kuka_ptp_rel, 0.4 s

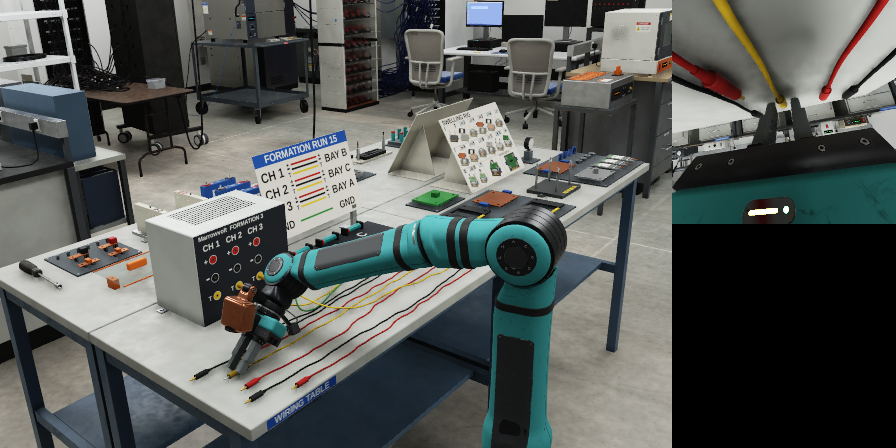R joints -3 -6 118 52 68 -100, 590 194 20, 10 74 -67, -99 13 0, 20. Camera -305 1071 795, 54 -77 -35, -83 -56 -5

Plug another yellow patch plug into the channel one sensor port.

PTP_REL {A1 -0.07, A2 0.09, A3 0.10, A4 0.01, A5 -0.09, A6 -0.03}
GRIP(0.1)
